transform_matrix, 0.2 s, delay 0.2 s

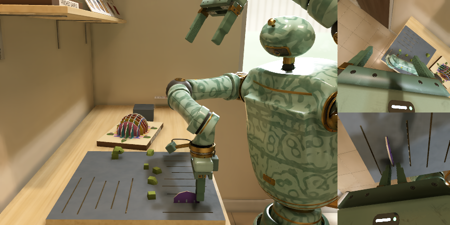R 495 81 45, 0 0 -100, -41 -91 0, 15. L 522 107 473, 53 0 -85, 0 -100 0, 110. Base. Camera 916 751 490, -42 -87 -26, -90 43 2
right matrix: 0.913 -0.407 0.001 0.495 -0.407 -0.913 0.003 0.081 -0.001 -0.003 -1.000 0.045; gripper: 0.015
left matrix: 0.849 0.002 0.529 0.522 0.000 -1.000 0.004 0.107 0.529 -0.003 -0.849 0.473; gripper: 0.110
base: 0.000 0.000 0.000

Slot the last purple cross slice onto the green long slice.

right matrix: 0.913 -0.407 0.001 0.495 -0.407 -0.913 0.004 0.081 -0.001 -0.004 -1.000 0.045; gripper: 0.006
left matrix: 0.848 0.002 0.529 0.522 0.000 -1.000 0.004 0.107 0.529 -0.003 -0.848 0.473
